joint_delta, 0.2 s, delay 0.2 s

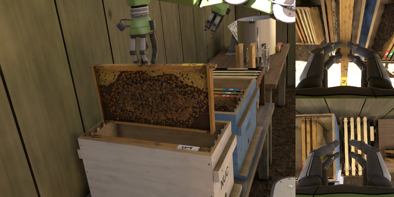R joints 13 -30 86 68 46 -117 119, 548 -274 1045, 50 -1 -87, -1 -100 0, 25, tips 18 -21 147, 18 21 147, -18 21 147, -18 -21 147. L joints 24 25 78 5 51 -136 117, 569 420 1053, 1 1 -100, 0 -100 -1, 11, tips 19 13 144, 18 -14 145, -18 -14 145, -18 16 146. Torso joints 742. Base. Camera 73 1298 1276, 47 -82 -33, -88 -46 -13

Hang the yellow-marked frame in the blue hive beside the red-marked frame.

R501497500503501501499499i500500500m500500500r500500501 L400420640463538450636489t500479488i500534478m500534479r500464477 B500500500
